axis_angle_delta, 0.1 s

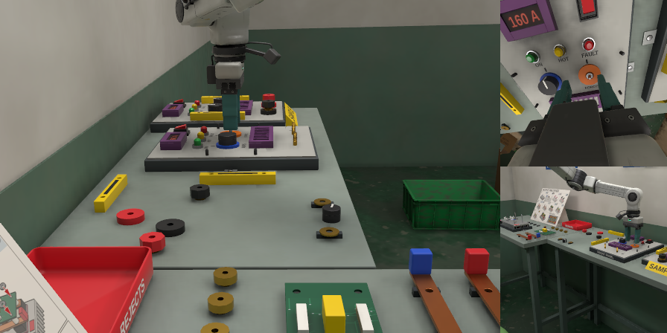R 740 -282 61, 0 0 -100, -9 -100 0, 52. Base. Camera 734 823 310, -3 -95 -30, -100 3 -3

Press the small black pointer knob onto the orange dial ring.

position: -1.6 4.7 1.7; rotation: 0.11 0.01 -0.99 4.5; gripper: 3.4
base: 0.0 0.0 0.0
